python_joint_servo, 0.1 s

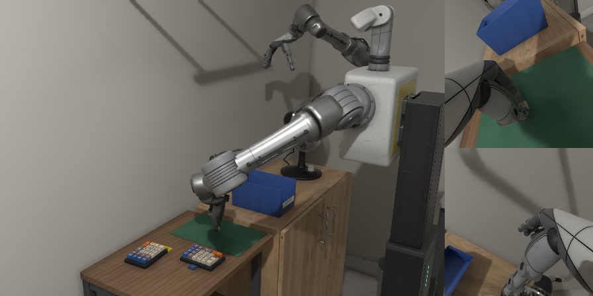R joints 76 77 -35 135 83 -101 76, 536 -257 1382, 0 0 -100, 100 -6 0, 104, tips 9 -10 133, 25 112 135, 7 113 135, -11 113 131. L joints 40 58 -72 107 74 -35 -26, 530 202 842, 0 1 -100, -25 97 1, 4, tips 16 -35 134, 17 -63 136, 7 -47 73, -11 -45 65. Torso joints 859. Base. Camera -365 1536 1647, 52 -80 -30, -83 -55 1
right.servo_j([1.325, 1.340, -0.603, 2.350, 1.455, -1.768, 1.320])
right.gripper.move(0.104)
right.move_thumb(0.009, -0.010, 0.133)
right.move_index(0.025, 0.112, 0.135)
right.move_middle(0.007, 0.113, 0.135)
right.move_ring(-0.011, 0.113, 0.131)
left.servo_j([0.692, 1.006, -1.252, 1.864, 1.296, -0.617, -0.450])
left.gripper.move(0.004)
left.move_thumb(0.016, -0.035, 0.134)
left.move_index(0.017, -0.063, 0.136)
left.move_middle(0.007, -0.047, 0.073)
left.move_ring(-0.011, -0.045, 0.065)
torso.move(0.859)
base.move(0.000, 0.000, 0.000)

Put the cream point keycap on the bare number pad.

right.servo_j([1.324, 1.340, -0.604, 2.350, 1.453, -1.767, 1.319])
left.servo_j([0.430, 1.014, -1.072, 1.969, 0.772, -0.640, 0.137])
left.gripper.move(0.000)
left.move_thumb(0.016, -0.041, 0.133)
left.move_index(0.018, -0.057, 0.134)
